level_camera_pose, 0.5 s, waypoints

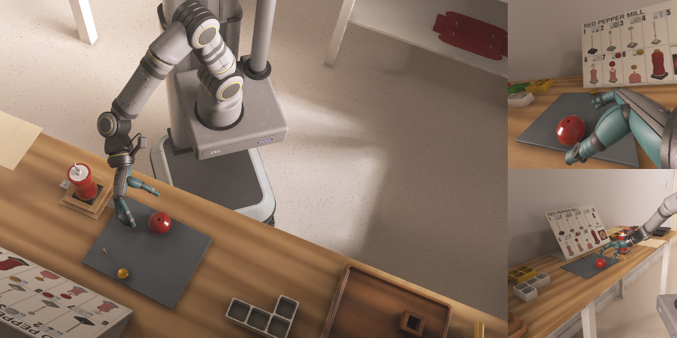R -172 1209 515, 69 58 -44, -54 0 -84, 81, tips 13 -10 103, 20 88 105, 5 88 105. Base. Camera 1265, 7 88 46, 100 -8 0
R457802379569558456446500416081t500500500i500500500m500500500 B500500500

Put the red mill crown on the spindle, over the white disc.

R462807376569558456446500416064t500511502i500488501m500488500
